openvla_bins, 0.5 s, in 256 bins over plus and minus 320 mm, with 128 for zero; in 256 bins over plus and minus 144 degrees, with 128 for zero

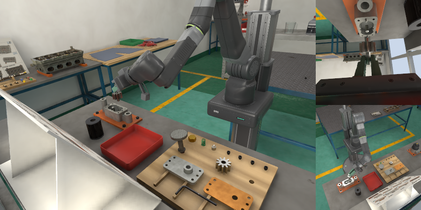R -166 -68 830, -60 28 75, -64 40 -66, 11. Base. Camera 465, -7 -88 -46

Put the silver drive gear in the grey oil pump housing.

126 135 134 129 126 128 15 128 128 128
